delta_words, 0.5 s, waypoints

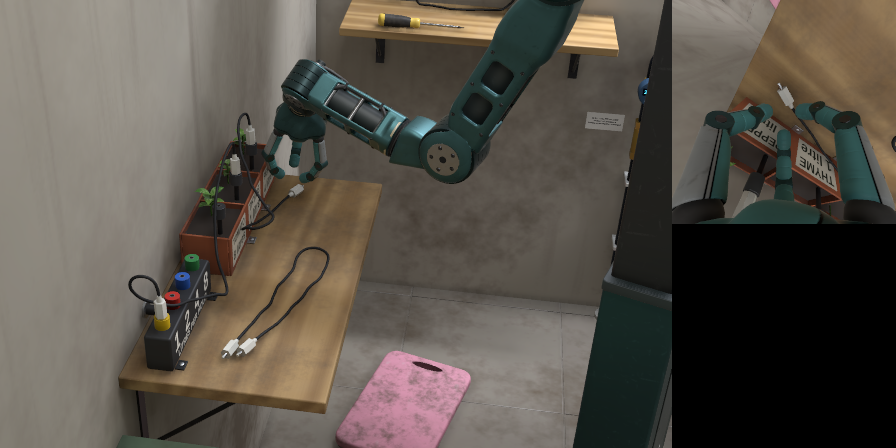R -63 895 1616, -14 98 17, -7 16 -99, 32, tips 0 -24 153, 21 12 152, -21 12 152. Base. Camera 955, 1 53 85, 100 -2 0

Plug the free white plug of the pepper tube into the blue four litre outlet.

R left 2 down 43 away 7 ccw 4 tipright 1 open 1t500500500i500500500m500500500 B500500500
